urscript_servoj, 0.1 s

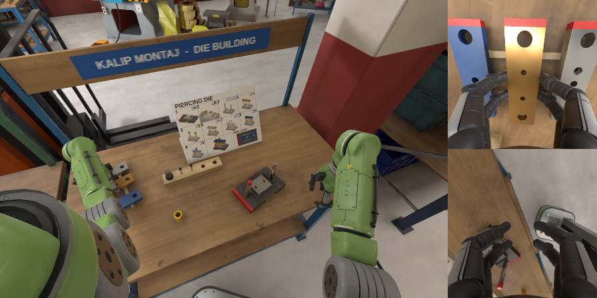R joints 3 -17 88 38 126 139 -72, 504 -218 188, 0 0 -100, -96 -27 0, 37, tips 18 -26 146, 18 27 147, -18 27 147, -18 -27 147. L joints 51 25 17 53 39 -117 -143, 407 603 42, 0 -1 -100, 65 76 -1, 45, tips 19 32 146, 18 -29 146, -18 -29 147, -18 32 146. Torso joints 833. Base. Camera 110 24 816, 62 16 -77, 25 -97 0
servoj([0.0574, -0.3012, 1.5336, 0.6637, 2.2070, 2.4342, -1.2653]) # right
rq_move(179) # right
set_thumb([0.018, -0.026, 0.146]) # right
set_index([0.018, 0.027, 0.147]) # right
set_middle([-0.018, 0.027, 0.147]) # right
set_ring([-0.018, -0.027, 0.147]) # right
servoj([0.8941, 0.4429, 0.2894, 0.9241, 0.6844, -2.0396, -2.4940]) # left
rq_move(163) # left
set_thumb([0.019, 0.032, 0.146]) # left
set_index([0.018, -0.029, 0.146]) # left
set_middle([-0.018, -0.029, 0.147]) # left
set_ring([-0.018, 0.032, 0.146]) # left
set_torso([0.833])
set_base([0.000, 0.000, 0.0000])

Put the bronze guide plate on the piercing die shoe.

servoj([0.0617, -0.3049, 1.5335, 0.6669, 2.2104, 2.4320, -1.2673]) # right
set_thumb([0.018, -0.027, 0.146]) # right
set_index([0.018, 0.027, 0.146]) # right
servoj([0.8607, 0.3400, 0.4534, 1.0093, 0.8185, -2.2664, -2.3266]) # left
rq_move(193) # left
set_thumb([0.019, 0.003, 0.136]) # left
set_index([0.018, 0.008, 0.130]) # left
set_middle([-0.018, 0.008, 0.130]) # left
set_ring([-0.018, -0.008, 0.129]) # left
set_base([0.000, 0.000, -0.0002])
